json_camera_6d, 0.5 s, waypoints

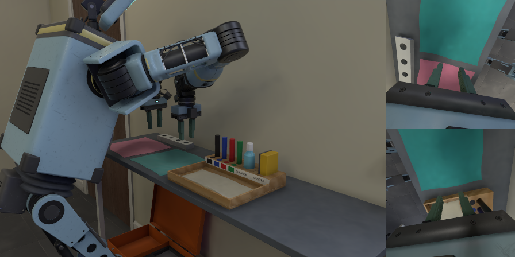R -26 27 1279, 0 97 25, 77 -16 62, 38. L -167 -15 1446, 3 98 22, -77 16 -62, 38. Base. Camera 452, 0 -97 -23
{"right": {"position": [-0.026, 0.027, 1.279], "rotation": [-0.638, -0.197, 0.745, 0.770, -0.157, 0.618], "gripper": 0.038}, "left": {"position": [-0.167, -0.015, 1.446], "rotation": [0.637, 0.146, -0.757, -0.770, 0.162, -0.617], "gripper": 0.038}, "base": [0.000, 0.000, 0.000]}

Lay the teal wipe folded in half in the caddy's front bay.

{"right": {"position": [-0.026, 0.146, 1.304], "rotation": [-0.638, -0.198, 0.744, 0.770, -0.157, 0.618], "gripper": 0.038}, "left": {"position": [-0.167, 0.104, 1.480], "rotation": [0.637, 0.147, -0.757, -0.770, 0.162, -0.617], "gripper": 0.038}, "base": [0.000, 0.000, 0.000]}
